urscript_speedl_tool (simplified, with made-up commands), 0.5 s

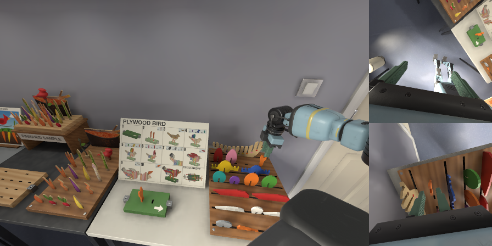R 397 502 532, 0 100 0, -13 0 -99, 28. L -400 139 11, 0 100 0, 88 0 48, 110. Base. Head -28 32. Camera 599, 0 53 85, 100 0 0

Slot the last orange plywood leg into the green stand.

right: speedl(in_tool([-0.001, 0.000, 0.027, 0.00, 0.00, -0.01]), a=5)
right: rq_move(190)
left: speedl(in_tool([0.000, 0.000, 0.000, 0.00, 0.00, 0.00]), a=5)
left: rq_move(0)
set_base([0.000, 0.000, 0.000])
set_head([0.00, 0.00])
